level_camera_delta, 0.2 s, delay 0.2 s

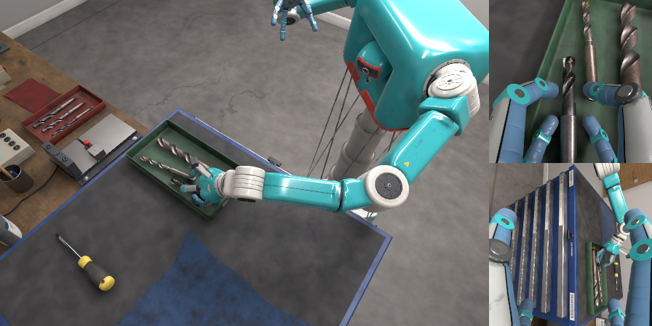R 150 561 887, 10 47 -88, -91 -31 -27, 126, tips 0 -73 123, 72 0 123, 0 72 123, -72 0 123. L -136 741 435, -68 65 36, -13 -58 80, 41, tips 0 26 123, 25 0 123, 0 -28 123, -28 0 123. Camera 773, 0 82 57, 100 0 0

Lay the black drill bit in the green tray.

R500500500 L500496500500500500503t500502500i504500500m500499500r499500500
